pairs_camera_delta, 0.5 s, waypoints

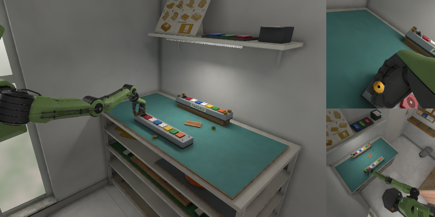R -173 27 1413, -11 89 45, 61 -30 74, 31, tips 15 22 125, 24 71 126, 6 66 125, -10 40 66. Base. Camera 1483, 1 -92 -40

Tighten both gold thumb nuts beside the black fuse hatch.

position x=-2 y=-1 z=+3 rotation rx=-2.7 ry=-6.4 rz=-9.1 grip=-1 thumb thumb_x=+0 thumb_y=+2 thumb_z=+0 index index_x=+0 index_y=-2 index_z=+0 middle middle_x=+0 middle_y=+6 middle_z=+1 ring ring_x=+0 ring_y=+0 ring_z=+0 | base forward=+0 left=+0 turn_left=+0.0
